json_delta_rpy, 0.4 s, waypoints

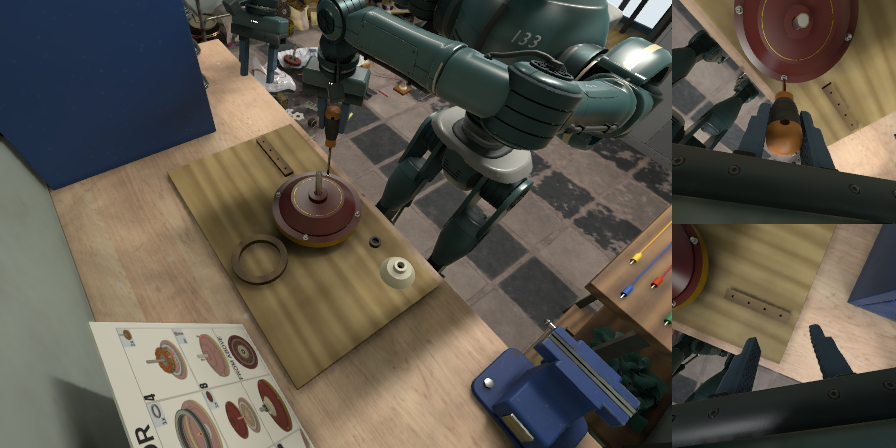R 447 -333 193, 28 20 -94, 57 -82 0, 54. L 405 -91 207, -2 -2 -100, 64 -76 1, 30. Base. Camera 750 355 667, -38 -43 -82, -82 57 8

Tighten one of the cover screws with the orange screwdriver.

{"right": {"position": {"x": 0.1, "y": 0.0, "z": -0.1}}, "left": {"position": {"x": 0.5, "y": 0.2, "z": -3.1}, "rotation": {"roll": -0.1, "pitch": -0.8, "yaw": -39.8}, "grip": 0.17}, "base": {"forward": 0.1, "left": -0.1, "turn_left": 0.0}}
